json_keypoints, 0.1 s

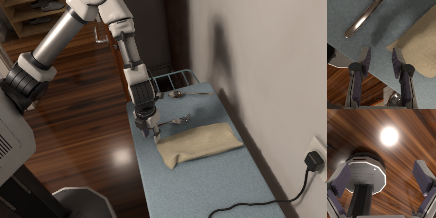R 679 -247 899, 0 0 -100, 0 -100 0, 96. L 420 387 913, 0 -1 -100, 100 0 0, 36. Camera 840 -56 1701, -42 53 -74, 85 51 -11
{"right": {"points": [679.3, -246.9, 1019.3, 679.0, -189.0, 899.2, 679.0, -305.0, 899.3]}, "left": {"points": [420.1, 388.0, 1032.9, 447.4, 387.0, 912.8, 391.9, 387.2, 913.0]}}

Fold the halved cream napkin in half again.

{"right": {"points": [679.1, -247.1, 1019.2, 678.9, -189.1, 899.2, 678.9, -305.1, 899.3]}, "left": {"points": [425.5, 387.2, 1064.0, 462.3, 386.6, 943.8, 387.2, 386.9, 944.2]}}
